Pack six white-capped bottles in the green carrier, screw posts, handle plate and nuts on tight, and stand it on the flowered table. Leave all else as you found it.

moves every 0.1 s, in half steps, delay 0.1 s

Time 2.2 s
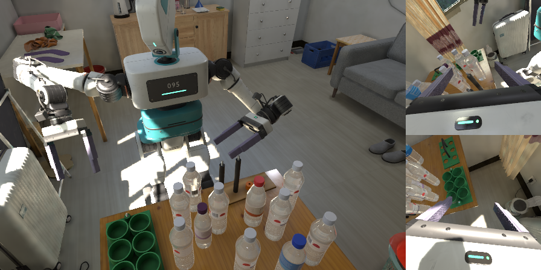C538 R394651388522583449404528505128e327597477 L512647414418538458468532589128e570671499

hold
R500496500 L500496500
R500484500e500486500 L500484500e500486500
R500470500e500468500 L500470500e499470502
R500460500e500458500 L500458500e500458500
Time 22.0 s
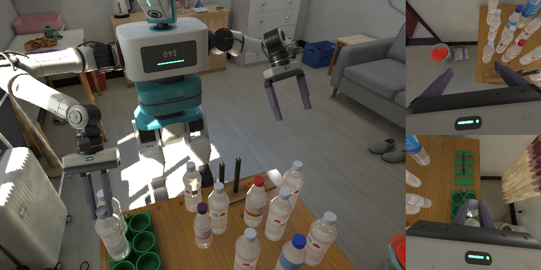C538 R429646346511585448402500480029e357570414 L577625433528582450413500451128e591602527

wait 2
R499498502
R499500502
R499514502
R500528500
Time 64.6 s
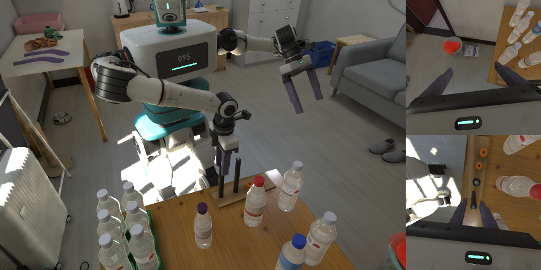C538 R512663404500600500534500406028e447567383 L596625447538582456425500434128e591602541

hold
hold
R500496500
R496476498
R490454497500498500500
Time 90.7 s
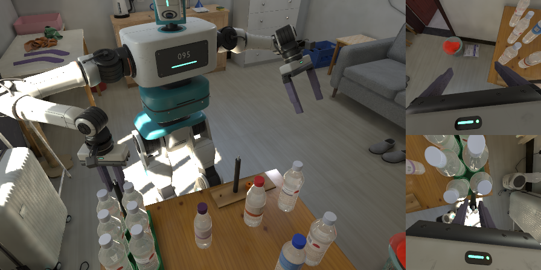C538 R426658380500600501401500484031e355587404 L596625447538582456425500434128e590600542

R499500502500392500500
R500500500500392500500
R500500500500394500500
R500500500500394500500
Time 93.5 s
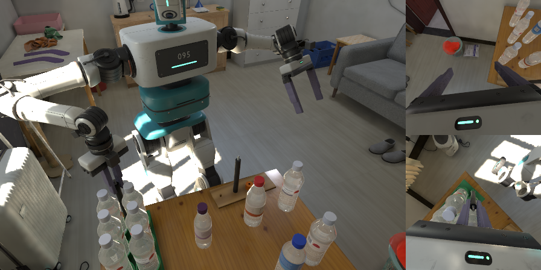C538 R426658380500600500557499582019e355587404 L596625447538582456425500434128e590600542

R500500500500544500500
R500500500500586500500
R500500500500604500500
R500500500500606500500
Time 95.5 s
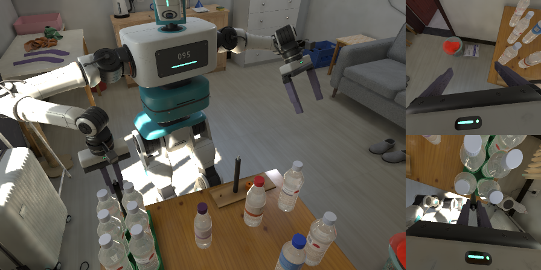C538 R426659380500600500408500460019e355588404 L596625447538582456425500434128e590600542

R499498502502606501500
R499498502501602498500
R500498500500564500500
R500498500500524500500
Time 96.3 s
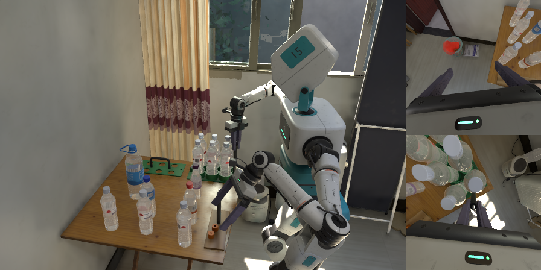C527 R541748692500600499579500561019e598677741 L511714512443582490482500598128e596689468

R500498502500590500500
R500498500500608500500
R500498500500604500500
R500500500500566500500
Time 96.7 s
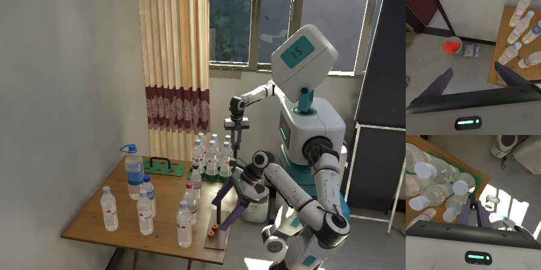C527 R541747692500600499600500502019e598677741 L511714512443582490482500598128e596689468

R500500500500526498500
hold
hold
R500500500500502500527
hold
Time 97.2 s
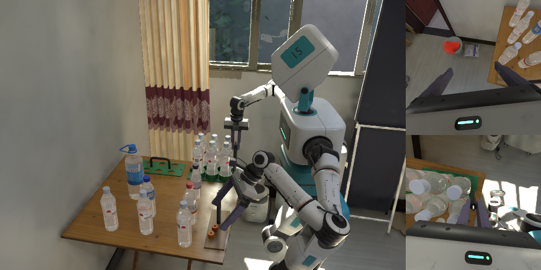C527 R541747692500600500599500483019e598677741 L511714512443582490482500598128e596689468

hold
hold
hold
hold
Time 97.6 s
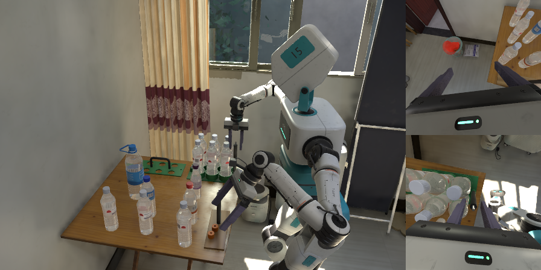C527 R540747692500600500598500482046e598677741 L511714512443582490482500598128e596689468

R500494500
R502470500500498500500
R502446496500492500500
R507444486500482500500
R513454471500470500500
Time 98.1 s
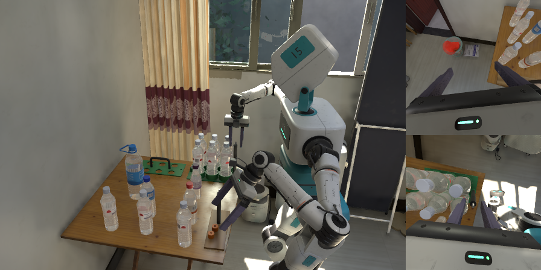C527 R541741692500600500599500485046e598676741 L511714512443582490482500598128e596689468

R507474448500454500500
R498492424500442500500
R485502409500430500500e396552465
R475502401500420500500e383548450
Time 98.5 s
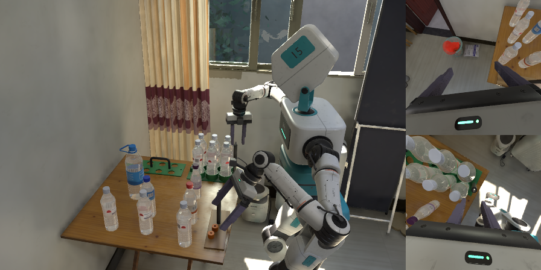C527 R542735678500600500597500524046e582684737 L511714512443582489482500598128e596689468

R469500399500414500500e383522440
R469500401500410500500e395486441
R469500403500408500500e405474439
R469500405498406500500e416478434
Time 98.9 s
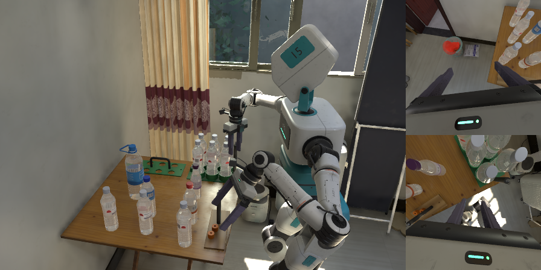C527 R535735657500600500561500579046e558684723 L511714512443582489482500598128e596689468

R471500407498406500500e426490430
R471500407498408500500e432480425
R471500407498408502500e440476423
R469498407498408502500e448488421
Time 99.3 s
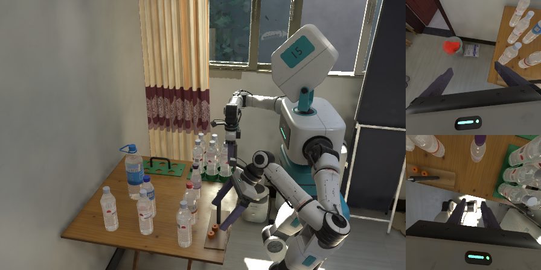C527 R529735639501600501503499600046e545681710 L511714512443582489482500598128e596689468

R469500403498408500500e453496414
R469500401498408500500
R469500399498412500500
R469500399498416502500
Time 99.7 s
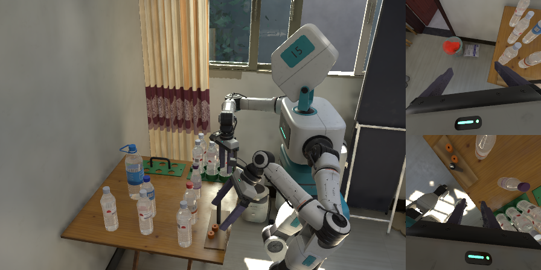C527 R523735617501600501437500578046e534679690 L511714512443582489482500598128e596688468

R469502401498424502500
R471506409498436500500
R479520435498456500500
R488530463498474502500
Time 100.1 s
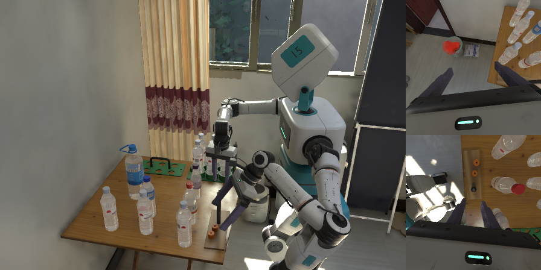C527 R516736596501600501405500531046e530677669 L511714512443582489482500598128e596688468

R493522484
R498508496498498500500
hold
hold
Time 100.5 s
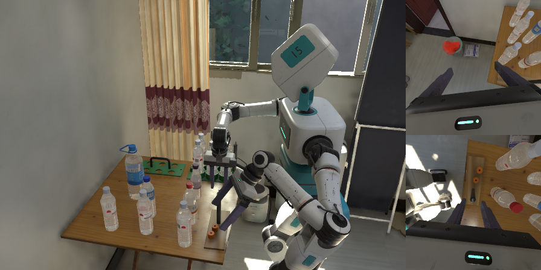C527 R515740591500600501402500519046e530679664 L511714512443582490482500598128e596688468

R502518498e500518500 Le490516503
R502538496
R502544496
R500540498
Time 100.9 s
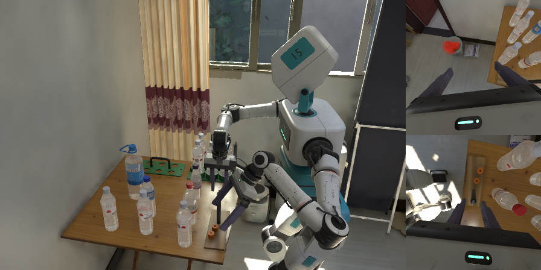C527 R515744590500600500402500520046e530683664 L511714512443582490482500598128e595690469

R502536500498500500500
R500526500
R500514500
hold
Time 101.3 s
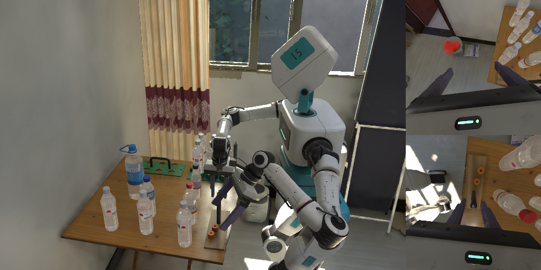C527 R515752590500600499402500520046e531686664 L511714512443582490482500598128e595690469

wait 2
R500500500500500500460
R500500500500500500460
R500500500500500500460
R500500500500500500460
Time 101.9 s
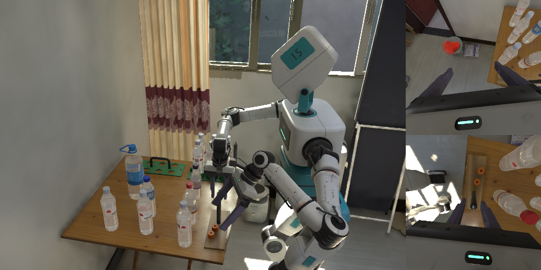C527 R515752590500600499402500520033e531687664 L511714512443582490482500598128e595690469

R500500500500500500478
hold
R500486502
R498462504
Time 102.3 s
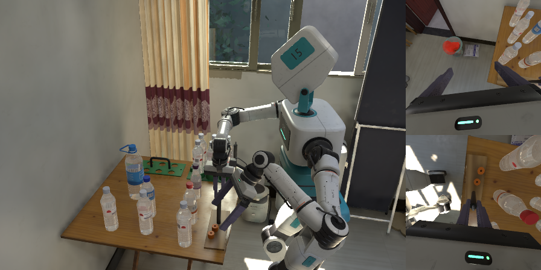C527 R515752590500600499402500520019e531687664 L511714512443582490482500598128e595690469

R497446520500496500500
R497444548500488500500
R496456574500478500500
R493476594500470500500
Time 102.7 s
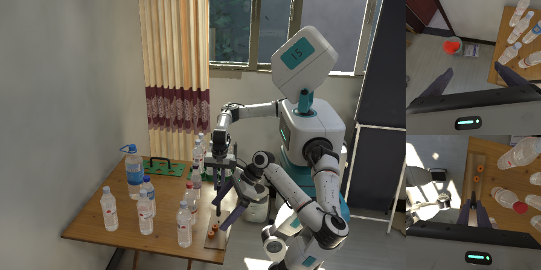C527 R515742595500600499401500516019e530682669 L511714512443582490482500598128e595690469

R493492604502466500500
R494498606502464500500
R494500606502460498500
R492502609502458498500
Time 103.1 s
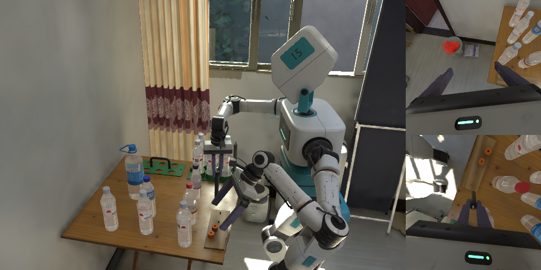C527 R513739617499600499400499490019e534680690 L511714512443582490482500598128e595690469

R486500607502456500500
R475500603502454500500
R463500598502452500500
R449500595500452500500
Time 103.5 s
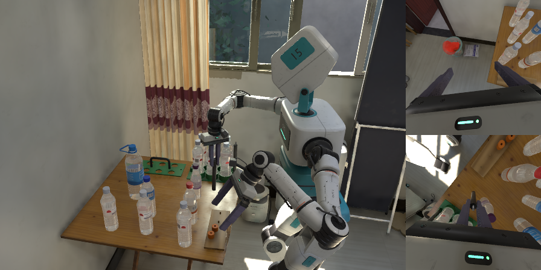C527 R510739641500600499409500458019e543680708 L511714512443582490482500598128e595690469

R439500589500452500500
R432500582502452500500
R426498578502452502500
R426498578502452502500
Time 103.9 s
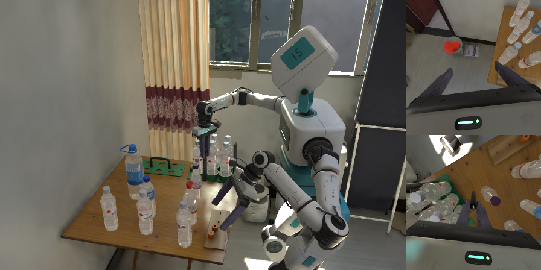C527 R495739663501600499433500426019e548679715 L511714512443582490482500598128e595690469

R426500580502454502500
R426500578500456502500
R432498580500460502500
R444498585502462504500
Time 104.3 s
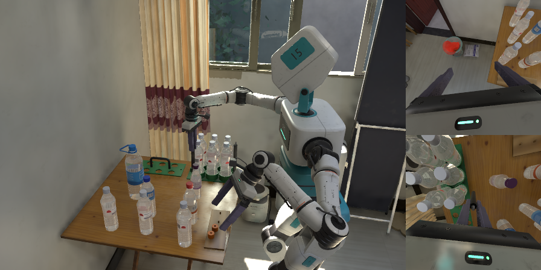C527 R479739680501600499462499408019e546678711 L511714512443582490482500598128e595690469

R470500584502466504500
R508500576502472502500
R531506560502480500500
R534518544500486500500
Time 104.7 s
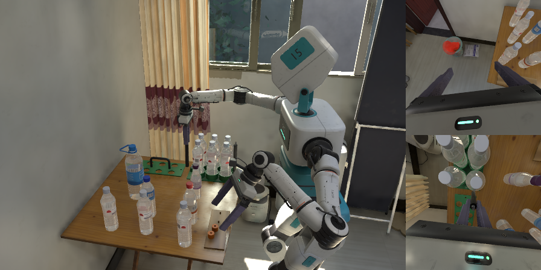C527 R476739698500600500484500401019e550677716 L511714512443582490482500598128e595690469

R525518527500490500500
R513508511
hold
hold
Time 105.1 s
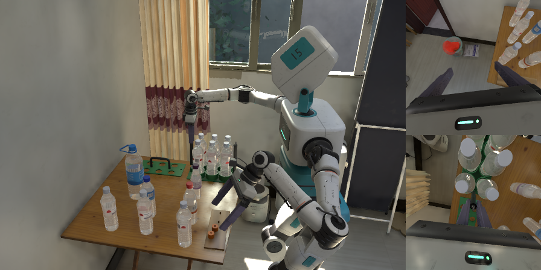C527 R480742703499600500490500401019e554678720 L511714512443582490482500598128e595690469

hold
R498506500
R498512500
R498516500
